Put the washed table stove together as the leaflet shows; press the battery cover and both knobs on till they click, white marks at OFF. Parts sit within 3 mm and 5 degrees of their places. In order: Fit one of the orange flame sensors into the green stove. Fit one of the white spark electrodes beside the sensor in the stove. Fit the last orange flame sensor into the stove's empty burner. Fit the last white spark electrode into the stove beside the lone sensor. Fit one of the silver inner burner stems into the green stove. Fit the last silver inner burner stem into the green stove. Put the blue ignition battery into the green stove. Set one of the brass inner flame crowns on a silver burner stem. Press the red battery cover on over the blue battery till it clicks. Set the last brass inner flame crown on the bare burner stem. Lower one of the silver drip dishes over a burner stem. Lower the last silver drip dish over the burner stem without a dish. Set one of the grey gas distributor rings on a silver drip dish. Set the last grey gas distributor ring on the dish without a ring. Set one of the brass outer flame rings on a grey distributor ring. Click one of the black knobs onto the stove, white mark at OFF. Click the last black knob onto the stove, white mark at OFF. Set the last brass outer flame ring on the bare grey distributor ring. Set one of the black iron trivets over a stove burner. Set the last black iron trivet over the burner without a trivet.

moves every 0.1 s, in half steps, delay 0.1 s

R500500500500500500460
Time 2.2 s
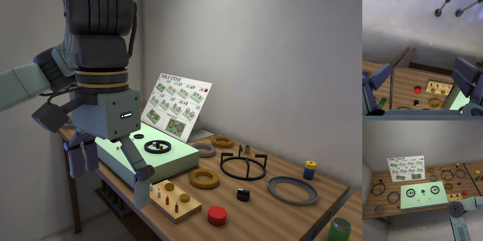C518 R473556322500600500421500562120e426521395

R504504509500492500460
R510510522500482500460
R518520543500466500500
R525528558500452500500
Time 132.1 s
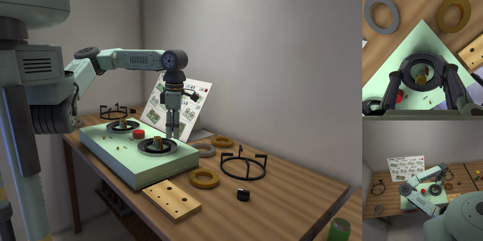C518 R496580450500600501491501400059e413525485

R582520580500500498540
R579530577500500500540
R574540572502500500534
R565556563502500498500
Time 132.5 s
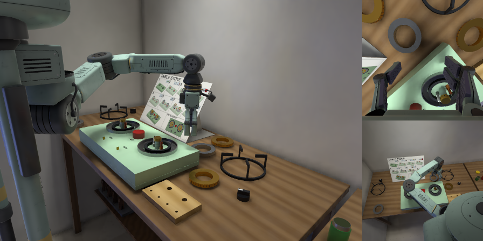C518 R515586468499600500491499400099e428531485

R552568549
R533568533
R517558515
R507538505
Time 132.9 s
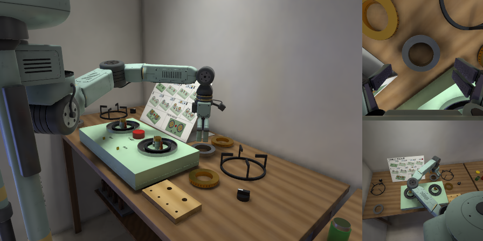C518 R524599477499600500491500400119e434538485

R502520502
R500506500500500500500
R500502500
hold
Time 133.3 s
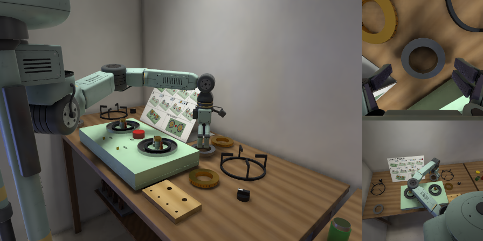C518 R524603477500600500490500400119e435539485

hold
R502516498e500516502
R502532498
R502530498
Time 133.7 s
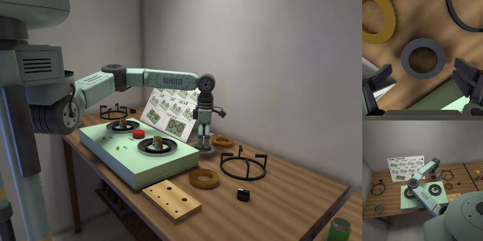C518 R525604477500600500491500400119e435540485

R500518500
R500516500
R500522500
R500518500
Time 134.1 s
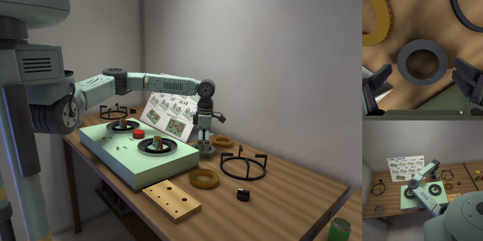C518 R525609477500600500491500400119e435543486

R500510500
R500504500
hold
hold
